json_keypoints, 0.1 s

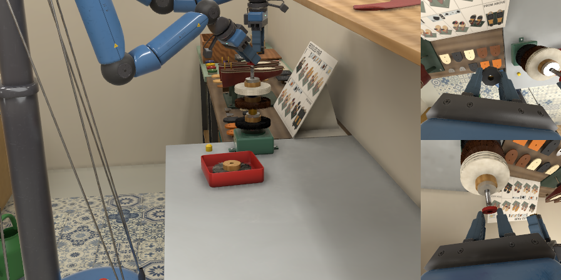R 599 -85 305, 68 17 -71, -24 97 0, 28. L 679 77 308, 0 0 -100, -54 -84 0, 38. Base. Camera -56 -1913 682, 25 91 -32, 96 -28 -4
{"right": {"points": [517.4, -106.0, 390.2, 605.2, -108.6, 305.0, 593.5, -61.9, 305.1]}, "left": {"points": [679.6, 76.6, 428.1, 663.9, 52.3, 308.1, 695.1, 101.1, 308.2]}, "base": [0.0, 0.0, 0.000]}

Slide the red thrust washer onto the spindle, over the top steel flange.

{"right": {"points": [516.7, -105.9, 386.8, 601.1, -94.9, 301.6, 596.2, -75.5, 301.7]}, "left": {"points": [679.6, 76.4, 428.2, 666.4, 56.1, 308.2, 692.6, 97.0, 308.3]}, "base": [0.1, 0.1, 0.000]}
